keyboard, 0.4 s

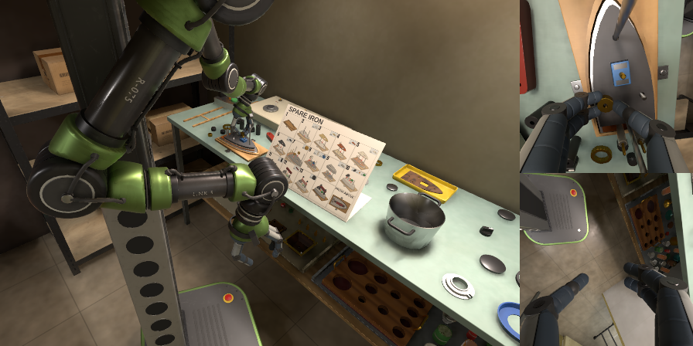R 31 623 514, 29 95 10, 89 -31 33, 49, tips 0 -34 146, 12 32 147, -12 32 147. L -52 719 1318, 1 100 0, -88 1 -47, 13, tips 0 16 144, 12 -14 146, -12 -13 146. Base. Camera 775, 3 59 81, 100 -4 0

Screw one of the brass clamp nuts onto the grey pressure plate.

L> q6 z4 thumb 0 7 2 index 0 -6 2 middle 0 -8 2
